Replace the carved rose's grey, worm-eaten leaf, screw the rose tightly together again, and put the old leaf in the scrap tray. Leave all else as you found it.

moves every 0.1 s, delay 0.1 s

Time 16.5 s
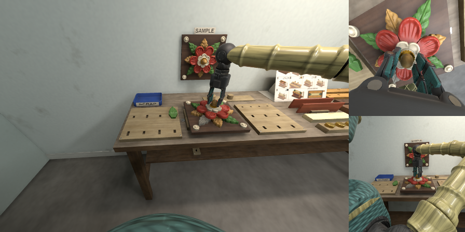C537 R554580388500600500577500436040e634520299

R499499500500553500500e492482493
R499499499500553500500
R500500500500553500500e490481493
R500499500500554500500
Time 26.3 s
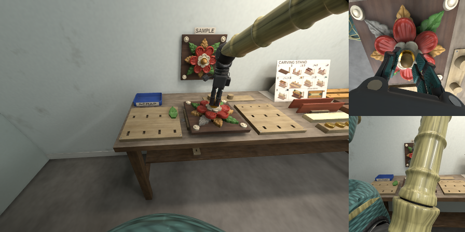C537 R554579388500600500529500596040e584473284

hold
hold
R500500500500487500478
R500500500500472500500
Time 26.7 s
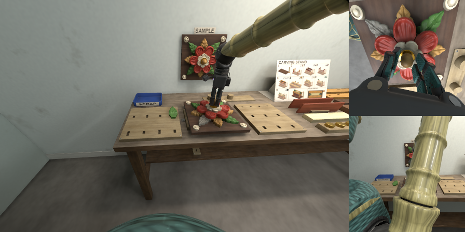C537 R554579388500600500527500596040e584473284

R500500500500459500500e532513504
R500500500500450500500
R500500500500445501500e540521506
R500500501500444501500e540524507
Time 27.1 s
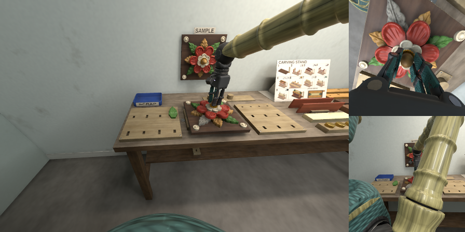C537 R554579388500600500462500593029e595477285

R500500501500445501500e537525508
R500500501500445501500
R500500501500445500500e531525508
R500500501500445500500
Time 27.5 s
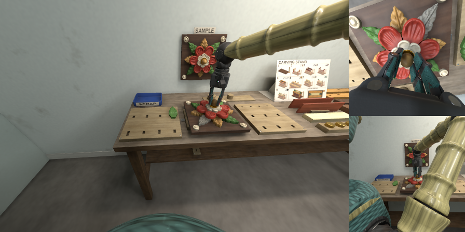C537 R554579388500600500410500543029e610487288

R500500502500445501500e526526508
R500500502500445500500
R500500502500445501500e522525508
R500500502500445501500
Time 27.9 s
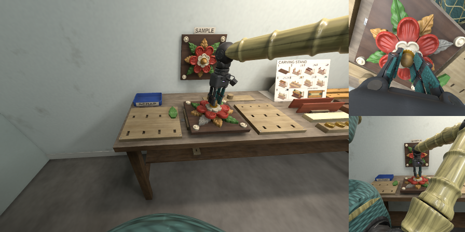C537 R554579388501600500412500453029e621497292

R500500502500445501500e518525508
R500500502500445500500
R500500501500445501500e515524507
R500500501500445501500
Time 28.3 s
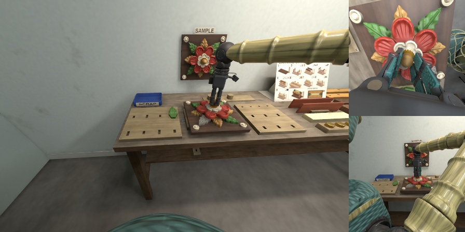C537 R554579388501600500466500406029e628507295

R500500501500445501500e512523507
R500501501500447500500
R500501501500448500500e510521507
R500501501500447500500
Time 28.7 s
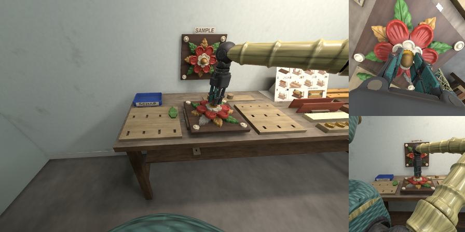C537 R554579388500600500554500416029e633516298

R500501501500447500500e508519506
R500501501500448500500
R501501500499448500500e506518506
R501501500499447500500
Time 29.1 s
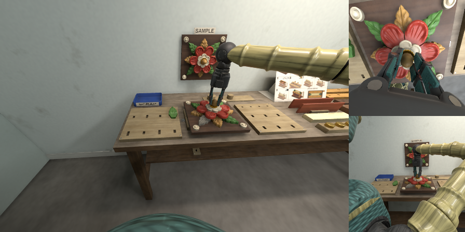C537 R554579388500600500598500479029e636524301

R501501500499447500500e505517505
R501501500500448500500
R501501500500459500500e503513504
R501501500500480500500
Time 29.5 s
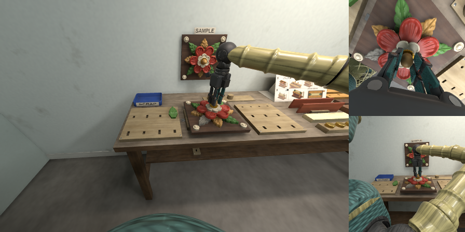C537 R554579388500600500584500554029e638531303

hold
hold
R500500500500500500500
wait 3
R500500500500500500500
hold
hold
